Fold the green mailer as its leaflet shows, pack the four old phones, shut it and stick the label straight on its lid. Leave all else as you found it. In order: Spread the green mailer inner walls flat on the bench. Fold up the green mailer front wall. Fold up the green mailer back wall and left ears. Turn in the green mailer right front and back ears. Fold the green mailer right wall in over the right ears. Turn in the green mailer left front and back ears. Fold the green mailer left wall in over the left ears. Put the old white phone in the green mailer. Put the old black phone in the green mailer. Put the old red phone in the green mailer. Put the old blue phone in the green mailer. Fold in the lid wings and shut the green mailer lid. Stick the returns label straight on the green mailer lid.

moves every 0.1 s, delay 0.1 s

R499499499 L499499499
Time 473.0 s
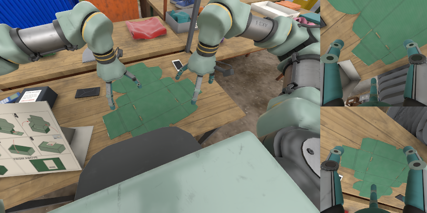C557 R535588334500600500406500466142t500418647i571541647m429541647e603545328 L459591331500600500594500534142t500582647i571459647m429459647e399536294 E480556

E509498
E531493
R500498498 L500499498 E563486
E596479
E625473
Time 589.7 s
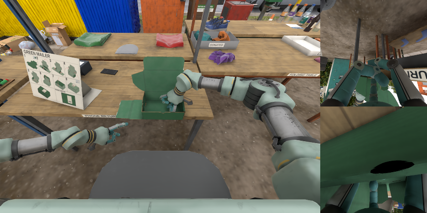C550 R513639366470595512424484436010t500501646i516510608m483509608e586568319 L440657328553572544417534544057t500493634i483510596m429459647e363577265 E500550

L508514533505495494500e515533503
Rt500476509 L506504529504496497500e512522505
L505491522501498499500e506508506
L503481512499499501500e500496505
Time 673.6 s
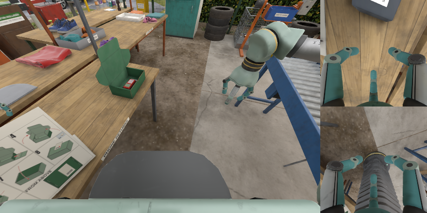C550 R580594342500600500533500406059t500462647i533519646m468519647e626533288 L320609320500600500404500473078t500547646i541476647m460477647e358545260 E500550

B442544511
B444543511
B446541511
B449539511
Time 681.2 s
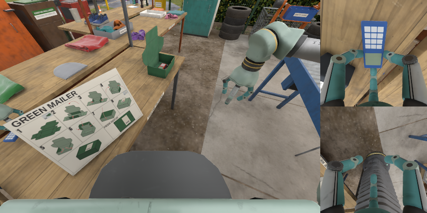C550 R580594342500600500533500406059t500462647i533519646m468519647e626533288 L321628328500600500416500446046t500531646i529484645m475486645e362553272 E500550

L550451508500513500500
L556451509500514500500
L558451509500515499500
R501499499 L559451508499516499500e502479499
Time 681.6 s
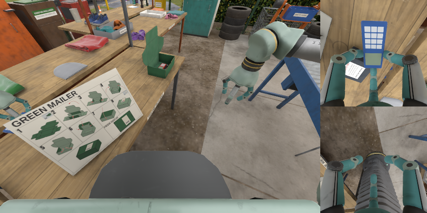C550 R580594342500600500533500406059t500462647i533519646m468519647e625533288 L339611331500600501409500460046t500531646i529484645m475486645e359546263 E500550

L559451507499516499500
L560451506499516500500i472521485m524513488
L560452506500517500500
L561453505500518500500
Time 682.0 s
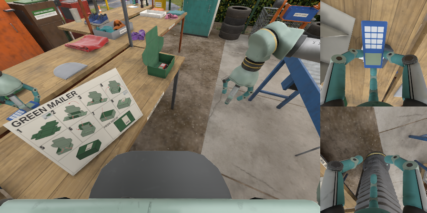C550 R580594342500600500533500406059t500462647i533519646m468519647e625533288 L362592334500600500402500481046t500531646i529484645m476485645e359537263 E500550

L561455504500519499500
L563457503499520499500
L564459502499521499500i471520484m522513489
L567462501500522500500
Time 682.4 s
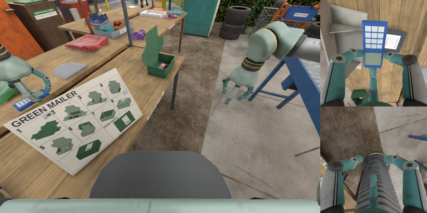C550 R580594342500600500533500406059t500462647i533519646m468519647e625533288 L381579335500600500400500502046t500532646i530485646m476485645e362531267 E500550

L568466501500522500500
L570473500500523500500e523474528
L572481499499524499500e526477531
L574490499500525499500e528482534
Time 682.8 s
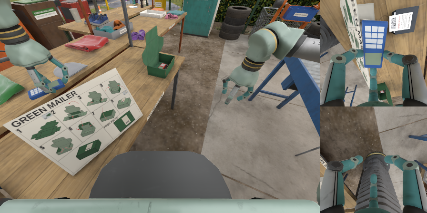C550 R580594342500600500533500406059t500462647i533519646m468519647e625533288 L406568336500600500404500530046t500532646i530485645m476485645e368522275 E500550

L574499499500525499500e530488537
L574508500500524499500
L572517500500522499500t501477490i470520483m521513489
L570525501500521499500
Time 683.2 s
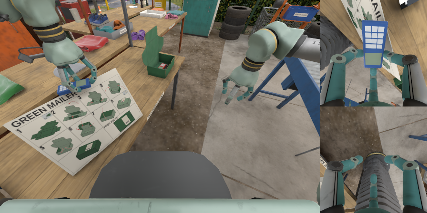C550 R580594342500600500533500406059t500462647i533519646m468519647e625533288 L432568336500600500418500557046t500532646i530485645m476485645e378516287 E500550

L567531501500520499500
L565535502500518499500
L563539503500516500500t501476490m520513490
L560542504500515500500
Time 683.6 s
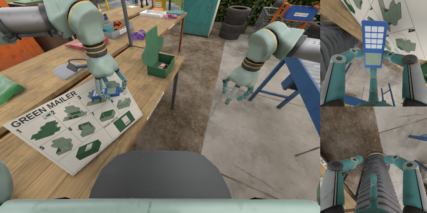C550 R580594342500600500533500406059t500462647i533519646m468519647e625533288 L456580336500600499434501575046t500531645i529484645m476486645e392519302 E500550

L558544505501514499500
L556546505501512499500
L554548505501510499500
L542539503
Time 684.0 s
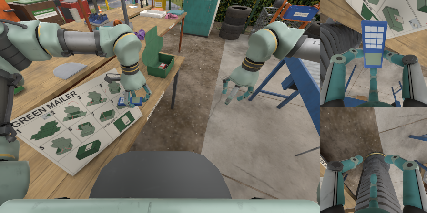C550 R580594342500600500533500406059t500462647i533519646m468519647e625533288 L477596338500600499447500585046t500531646i529484645m476486645e408527315 E500550

L523522501500503499500
hold
L499499499t501476490i469521482m519512491
hold
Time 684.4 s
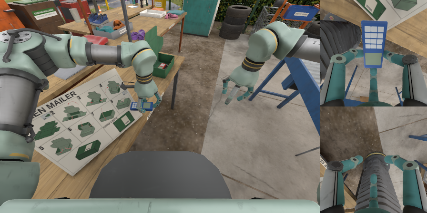C550 R580594342500600500533500406059t500462647i533519646m468519647e624533287 L485604339500600499451501587046t500531646i529484645m476486645e418534320 E500550

hold
B501499501
B502496503
B504491507
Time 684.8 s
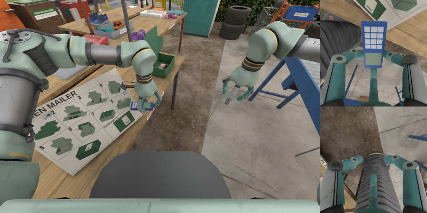C550 R580594342500600500533500406059t500462647i533519646m468519647e625533287 L486604339501600499451501587046t500531646i529484645m475486645e418534321 E500550

B506486510
B508482513
B511478516
B513473520
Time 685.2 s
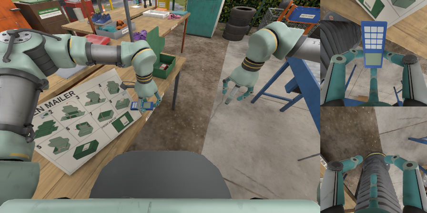C550 R580594342500600500533500406059t500462647i533519646m468519647e624533287 L486604339501600499451501587046t500531646i529484645m475486645e418534321 E500550

B515469523
Lt501476490i470522482m519511492 B517465526
B519461529
B520458532
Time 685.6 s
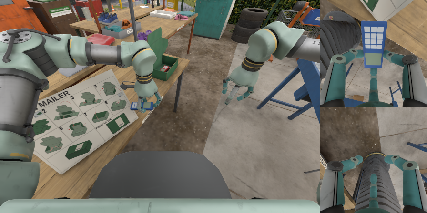C550 R580594342500600500533500406059t500462647i533519646m468519647e624533286 L486604340501600499451501587046t500531646i529484645m475486645e418534321 E500550

B522454535
B524451537
B526448539
B528445541
